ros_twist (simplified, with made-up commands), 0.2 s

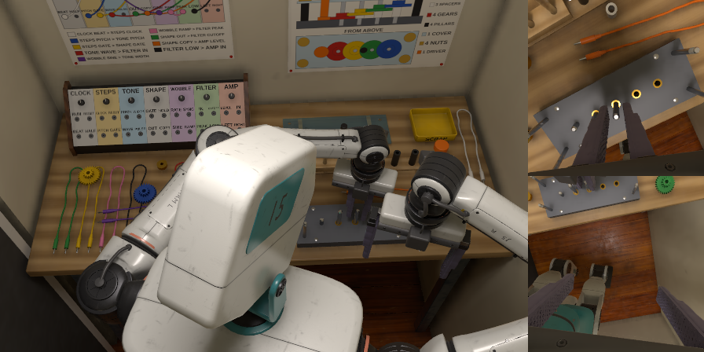R 280 -220 269, 0 0 -100, 0 -100 0, 128. L 478 -111 67, 0 0 -100, 0 -100 0, 22. Base. Camera -210 -135 1178, 54 20 -82, 30 -95 -3

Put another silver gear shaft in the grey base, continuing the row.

right_twist: {linear: {x: 0.000, y: 0.000, z: 0.000}, angular: {x: 0.00, y: 0.00, z: 0.00}}
right_gripper: {position: 0.128}
left_twist: {linear: {x: 0.010, y: 0.003, z: 0.112}, angular: {x: 0.00, y: 0.00, z: -0.02}}
left_gripper: {position: 0.022}
cmd_vel: {linear: {x: 0.000, y: 0.000}, angular: {z: 0.00}}
